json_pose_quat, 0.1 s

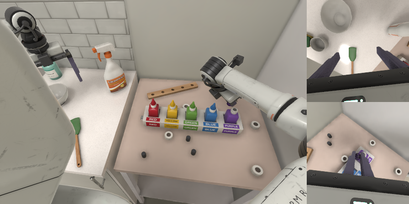R 572 -428 1013, 29 -48 -83, -86 -51 -1, 16. L 537 261 1098, 0 0 -100, 64 -77 0, 128. Base. Camera 98 -192 1538, 64 12 -76, 12 -99 -6
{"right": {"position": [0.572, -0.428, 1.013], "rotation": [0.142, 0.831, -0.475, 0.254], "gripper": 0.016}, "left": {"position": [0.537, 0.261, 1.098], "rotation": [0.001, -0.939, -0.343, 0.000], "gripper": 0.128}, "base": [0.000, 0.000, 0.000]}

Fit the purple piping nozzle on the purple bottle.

{"right": {"position": [0.561, -0.449, 1.013], "rotation": [0.150, 0.822, -0.488, 0.252], "gripper": 0.011}, "left": {"position": [0.537, 0.262, 1.098]}}
